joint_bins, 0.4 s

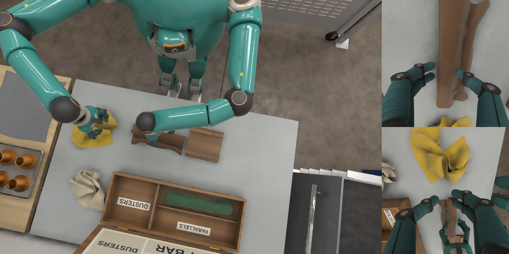R joints 100 62 -76 94 100 -89 -125, 503 -198 1006, -1 0 -100, -100 2 1, 24, tips 0 -21 145, 12 20 147, -12 20 147. L joints 96 31 -80 84 -91 82 71, 479 0 888, 0 0 -100, 100 -4 0, 41, tips 0 29 145, 12 -28 147, -12 -28 147. Torso joints 469. Base. Camera 578 163 1804, -16 -3 -99, -20 98 0

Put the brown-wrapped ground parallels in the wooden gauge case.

128 128 128 128 128 128 128 49 128 128 128 128 128 128 128 128 128 125 126 126 126 125 125 127 82 128 128 128 128 128 128 128 128 128 128 128 128 128
